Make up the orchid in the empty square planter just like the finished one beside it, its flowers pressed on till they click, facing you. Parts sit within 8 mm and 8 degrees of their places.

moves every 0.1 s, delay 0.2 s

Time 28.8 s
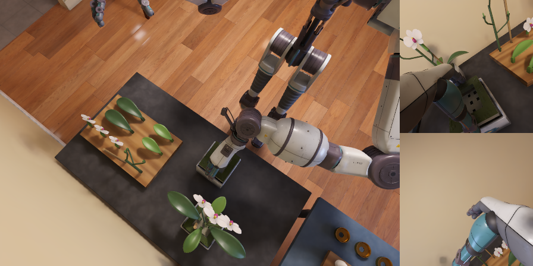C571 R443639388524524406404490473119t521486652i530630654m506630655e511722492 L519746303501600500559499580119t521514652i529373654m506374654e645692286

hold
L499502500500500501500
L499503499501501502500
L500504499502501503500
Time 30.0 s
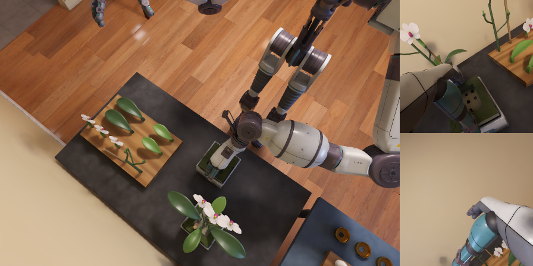C571 R443639388524524406404490473119t521486652i530630654m506630655e511722492 L518750302497600502560500580119t521514652i529373654m506374654e647694287

hold
hold
hold
Lt500481505i500506502m501506501
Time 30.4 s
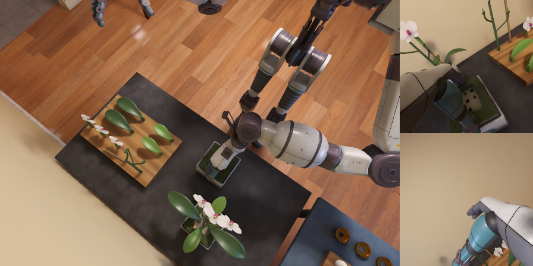C571 R443639388524524406404490473119t521486652i530630654m506630655e511722492 L518751302497600502560500580119t521514652i529373654m506374654e647694288

L501500500
hold
L501500500
hold
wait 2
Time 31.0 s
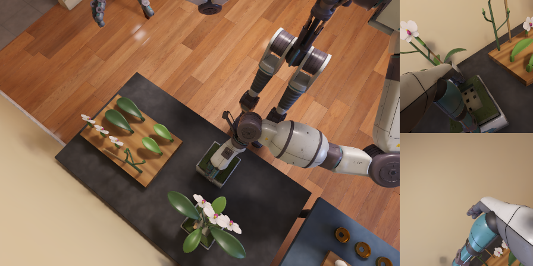C571 R443639388524524406404490473119t521486652i530630654m506630655e511722492 L519751302497600502560500580119t521513652i530372654m506373655e647694288

Rm500499500
Ri497500500m500482500
Ri494500500m500450485
Ri493500499m502434457
Rm503450443
Rm503478458
Ri499500500
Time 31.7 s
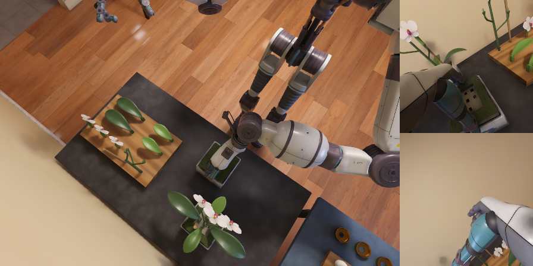C571 R443639388524524406404490473091t521486652i523629653m507566624e511722492 L519751302497600502560500580119t521513652i530372654m506373655e647694288

Rm500499495
hold
hold
R500512499501502500500t500503501i500491502 Lt500490503i500504502m500505501
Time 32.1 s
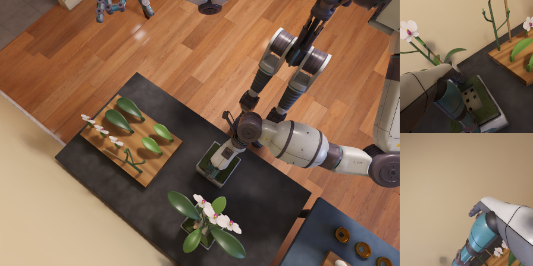C571 R443639388524524406404490473085t521486652i522629653m509555594e511722492 L519751302497600502560500580119t521513652i530372654m506373655e647694288

R500525497502505500500t500506502i500487502 Lt500498500i500501500m500501500
R500536496502507500500t500509501i500486501 Lt500501500i500499500m500499500
R501542495503509500500t500510501i500489500 L500500500
R501548495504510500500t500510500i500490500 Lt500501500i500499500m500499500
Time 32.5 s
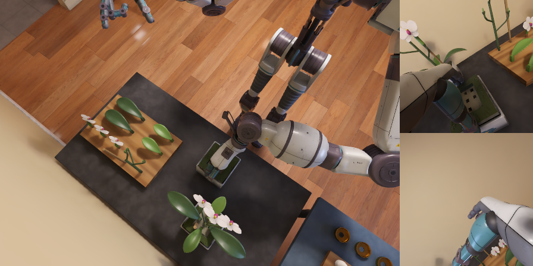C571 R443649387518526405403490478072t522492654i522616655m508555593e519726492 L519751302497600502560500580119t521514652i530370653m506372655e647694288

R500551494505511499500t500510500i500490500 L500498500i500499500m500499500
R500552494505512499500t500510500i500490500 L500488500t500503498i500497498m500496498
R500552493505513499500t500510500i500490500 L501477500500499500500t500507496i500493496m500493496e499491494
R500552493505514498500t500509500i500490500e544509493 L506468499501498502500t500508496i500493496m500492496e503488492
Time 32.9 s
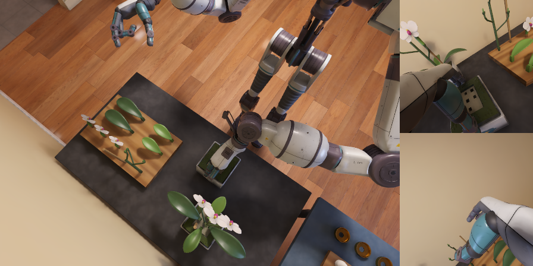C571 R442671385503531405401492494053t522506654i522603655m508555593e539733487 L519749302497600502560500580119t521516651i530369653m506370654e647694287

R501553493505514498500t499509499i500489500e535500510 L513467497502495503500t500504497e512489493
R501553494505514498500t500509499i501489500e530498513 L530482496504492504500t500501499e532496499
R500552494505514498500t500510500i501489500e527499505 L545497494505489507500e552499505
R501552493506514498500t500510500i500495500e525501497 L554508492505487508500e563499509
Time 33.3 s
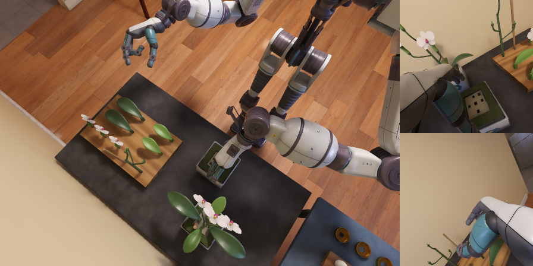C571 R442694382485538409401494514034t521517653i522589655m508555593e556735488 L525737301493600504554500584119t522522647i530362649m506362650e654690285

R501551492505514498500t500510500i500495500e524503491 L554509491505485509500e564496512
R500552492505514497500t500510500e521504487 L552509491504485509500e562493514
R499554493505514496500t500502499i500496499m500500499e518504485 L551508492504485509500e561490516
R498553493505514497500t501512497i502485496m500500497e514504485 L550508493503486510500e558487517
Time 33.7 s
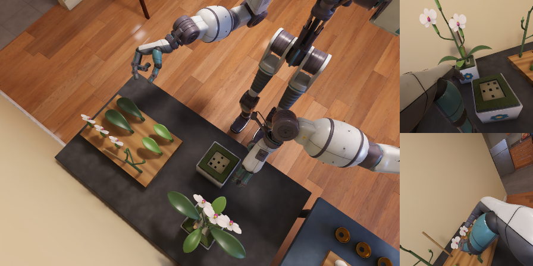C571 R441720379467546418407496535017t522531653i523581655m508555593e566736486 L550741298476597508532500595119t521522647i530362649m506362650e681688290

R499552493504514497500t500501500i500501500m500499500e508504485 L548508494502486510500e555483518
R500553492504513496500t499501501i499505501m500500501e503504487 L548509494502485510500e551481518
R499552491504513496500t499496501i499505501e496503489 L547508494502485510500e547478518
R499553492504512496500t501510498i502489498m500500498e488503494 L547509494501485510500e544476518
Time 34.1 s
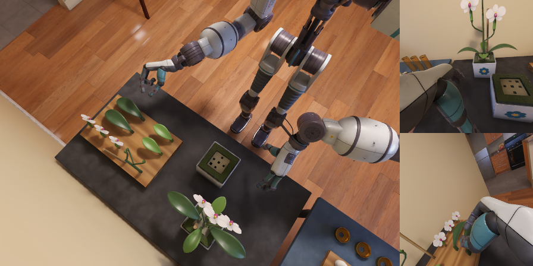C571 R441740376456551427414498551012t522534653i523579654m509554593e570737480 L568743295462592505513501599119t521522647i530362649m506362650e705681298

R498550492503511497500t500501500i500501500m500499500e480502497 L546507494500485511500
R497545492503510497500t500505500i500499500m500500499e474502498 L547510496500485510500
R494535490502508498500t499497501i498507501m500500501e470501497 L547509495499486510500
R491523488502505498500t500498501i499504501e467500497 L547508494499485510500
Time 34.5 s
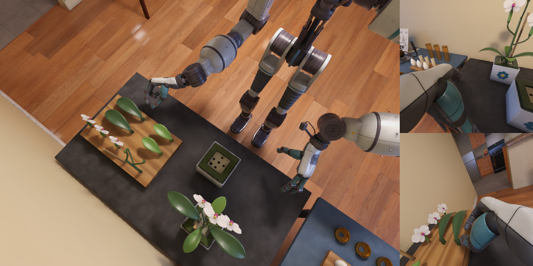C571 R440762373446556437423499564008t522537652i524577654m509554592e563738478 L588747292448585495491500600119t521522647i530362649m506362650e723670305

R489513488e468499498 L548509494498485510500
R493506493e480499500 L549510495497485510500
Re492499500 L547509495497486510500
L534506497498490507500
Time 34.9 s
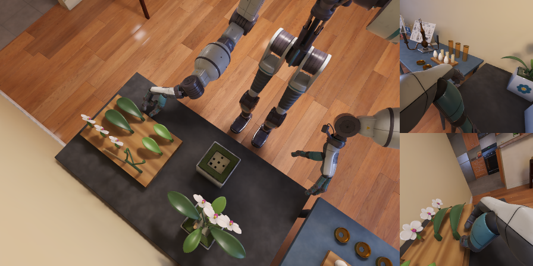C571 R436769369444558440426499568011t521535653i523580655m509554593e551738477 L609750289438576480469500595119t521522647i530362649m506362650e734659311

L518503498499495503500
L509503499499497501500
L508502499499497501500e506504510
L509502499500497501500e511506517
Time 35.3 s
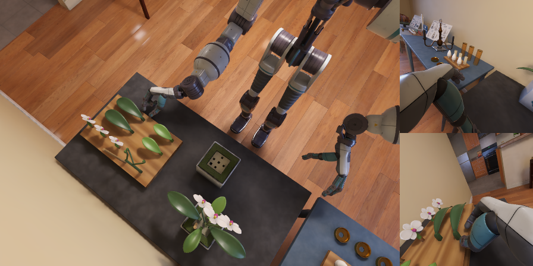C571 R436769369445558440426499567011t521535653i523580655m509554593e551738477 L619751288435570472460500592119t521522647i530362649m506362650e737655312

L510502500500497502500e511507519
L510502499499497502500e511508520
L510501498499497502500e511508522
L509502498499497502500e511507521
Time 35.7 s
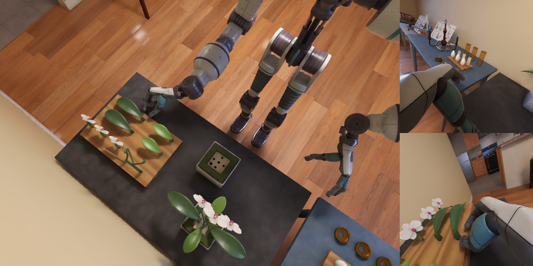C571 R436769369445558440426499567011t521535653i523580655m509554593e551738477 L623752287435569468456499590119t521522647i530362649m506362650e741657320

L510502499499497501500e509508521
L513502499498497502500e512509528
L517503499498496503500e515509534
L520503498498495503500e515510539
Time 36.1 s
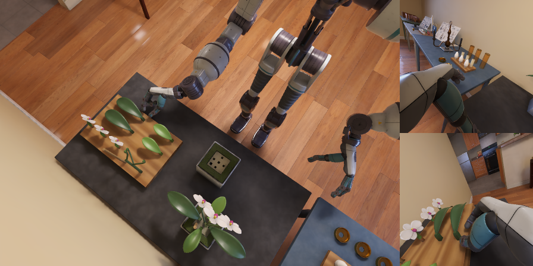C571 R436769369445558440426499567011t521535653i523580655m509554593e551738477 L627753287434567465452499588119t521522647i530362649m506362650e746660330

Re500500499 L520504498498495503500e514511542
L519502497498495503500e512511543
L518504499499495502500e509511539
L509501499
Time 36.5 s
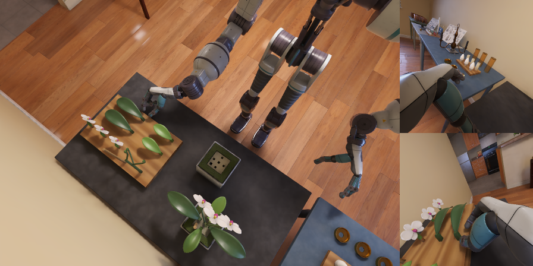C571 R436769369445558440426499567011t521535653i523580655m509554593e551738477 L636754285434563459446499584119t521522647i530362649m506362650e752664347

hold
L499501499499500500500
hold
L500500500
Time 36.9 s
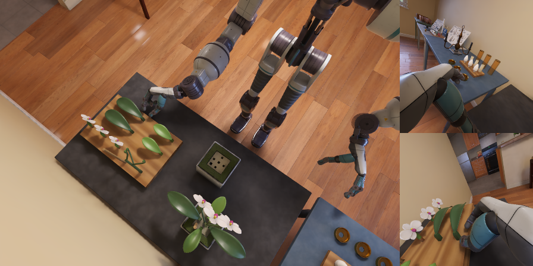C571 R436769369445558440426499567011t521535653i523580655m509554593e551738477 L638754285434562457444500583119t521522647i530362649m506362650e753665352

R499500499
R495502494
R491504489500499500500
R490505486
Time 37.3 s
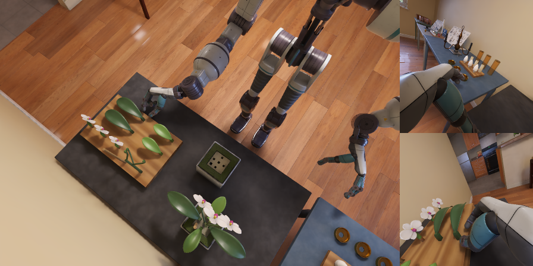C571 R435769368445558440426499567011t521535653i523580655m509554593e550738476 L639754285434562456444500583119t521522647i530362649m506362650e753665353

R490506488
R492504490e491501490
R494503493e492501494
hold
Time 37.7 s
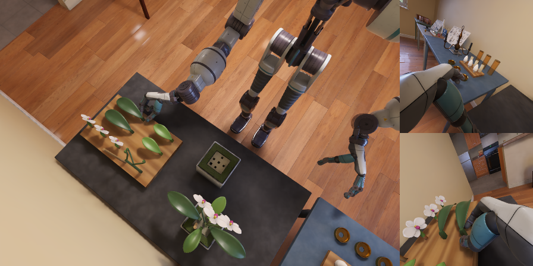C571 R431772363445558440426499567011t521535653i523580655m509554593e547739471 L638754285434562456444500583119t521522647i530362649m506362650e753666352

hold
hold
hold
Rt500503500i500498500
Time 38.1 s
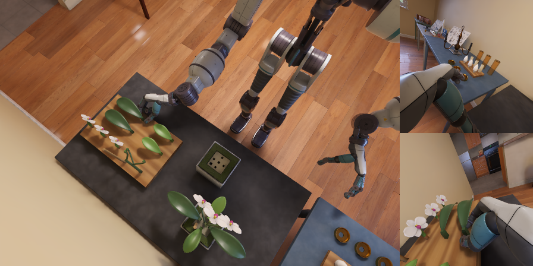C571 R430772362445558440426499567011t521535653i523580655m509554593e546739470 L638754285434562456444500583119t521522647i530362649m506362650e753665352

Rt500506500i501495500
Rt500506500
Rt500505500i501495500
Rt500505500i500496500
Rt500505500i500495500
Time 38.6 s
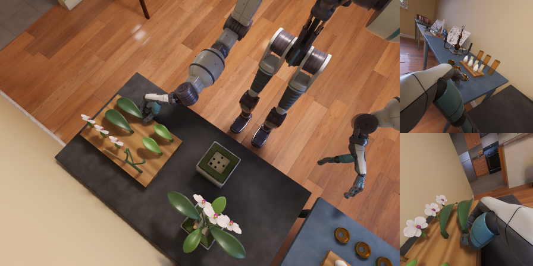C571 R430772362445558440426499567003t522541653i524575655m509554593e546739470 L638754285434562456444500583119t521522647i530362649m506362650e753665352

Rt499500500i500495500
Rt500505498i501496498
Rt501512496i502491496m500500497
Rt502518494i503486495m500499496
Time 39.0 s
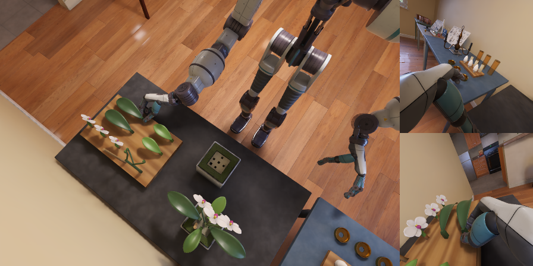C571 R430772362445558440426499567001t521542654i524572655m509554593e546739470 L638754285434562456444500583119t521522647i530362649m506362650e753665352

Ri502485495m500500496
Rm500500496
R499500500m500500496
Rm500500496
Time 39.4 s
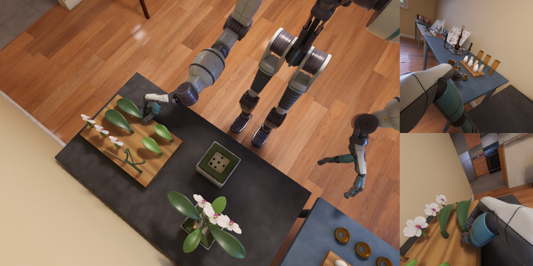C571 R430772362445558440426499567000t522544653i524572654m509554588e546739470 L638754285434562456444500583119t521522647i530362649m506362650e753665352

Rm500500496
R500497500
R500489501m500500496
R500480501500499500500
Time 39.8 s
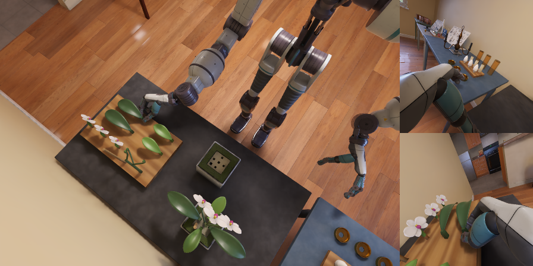C571 R430772362445558440426499567000t522545653i524571654m509554583e545739470 L638754285434562456444500583119t521522647i530362649m506362650e753665352

R501472500500497500500e492496511
R503469500500493500500m500501498e487493520
R509470499500487500500e485489531
R517476499500483500500e484486540
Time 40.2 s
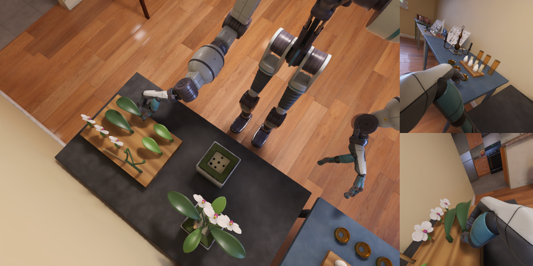C571 R431760362448558437422499563000t522545653i524571654m509555580e542738474 L638754285434561456444500583119t521522647i530362649m506362650e753665352

R522478497500481501500e481483543
R524481497500481500500e478480543
R523481496499481500500e474476541
R522483495499480500500e470473539
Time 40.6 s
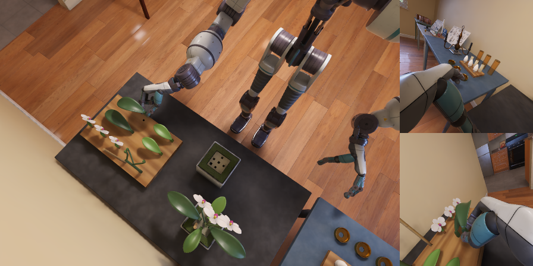C571 R440751360466559427409498541000t522545653i524571654m509555579e535731491 L639754285434562456444500583119t521522647i530362649m506362650e753665352

R521484496500480500500e467470537 L500500500
R521484496500481500500e464467534
R521484494499481500500e462465530
R521488494499480500500
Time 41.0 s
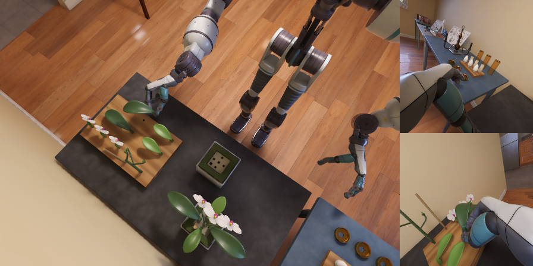C571 R450744358487559420401498515000t522545653i524571654m509555579e522719506 L638754285434561456445500583119t521522647i530362649m506362650e753665352

R521489493500480500500
R520489492500480500500
R520491491500481500500
R520491489499481499500
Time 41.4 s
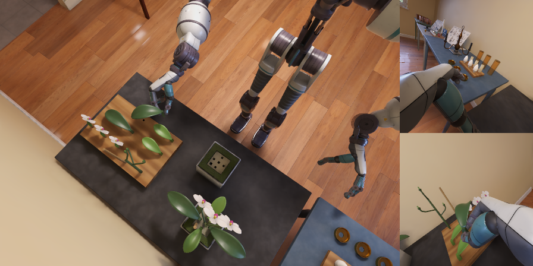C571 R461739355510559420401498486000t522546653i524571654m509555579e505704515 L639754285434562456444500583119t521522647i530362649m506362650e753665352

R520492488499480499500e452458499
R519493487500480500500e450456494
R519495487500480500500e453458488
R519494487499481500500e457461484
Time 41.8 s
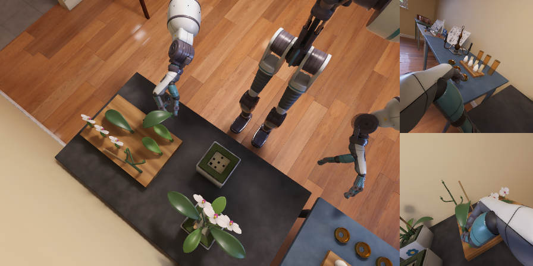C571 R471735350532559425409498459000t522546653i524571654m509555579e487688514 L639754285435562456444500583119t521522647i530362649m506362650e753665352

R517496488500483500500e462466482
R515498489500485500500e467470481
R512497490500487499500e472474481
R510498492500489499500e477477482
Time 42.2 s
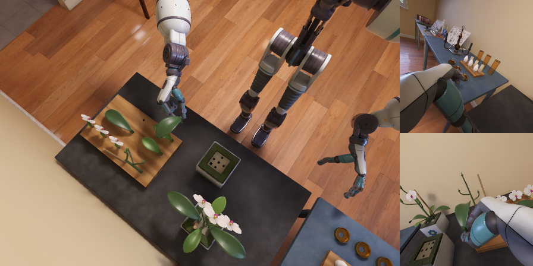C571 R479734346549559435421498438000t522546653i524571654m509555579e471675507 L639754285435562456444500583119t521522647i530362649m506362650e753665352

R509500493500491500500e479479483
R508499493499491500500e481481482
R508500494500491500500e481480482
R507498493500493500500e483481482
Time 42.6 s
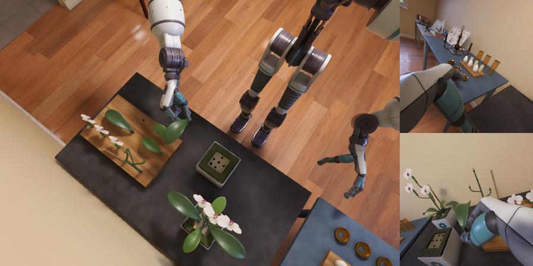C571 R483734343558558443431498428000t522546653i524571654m509555579e463667500 L639755285435562456444500583119t521522647i530362649m506362650e753665352

R506500495500494500500e485483484
R506500496500494500500e487484484
R506500496500494500500
R505498495500495500500
